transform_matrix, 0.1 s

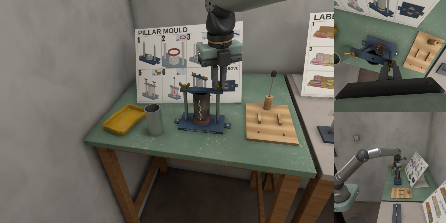R 573 260 157, 0 0 -100, 41 -91 0, 11. Camera 8 213 460, 77 30 -57, 29 -95 -11
matrix: 0.911 0.413 0.003 0.573 0.413 -0.911 0.001 0.260 0.003 0.001 -1.000 0.157; gripper: 0.011

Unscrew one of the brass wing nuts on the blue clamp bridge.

matrix: 0.910 0.414 0.003 0.573 0.414 -0.910 0.000 0.260 0.003 0.001 -1.000 0.157; gripper: 0.043
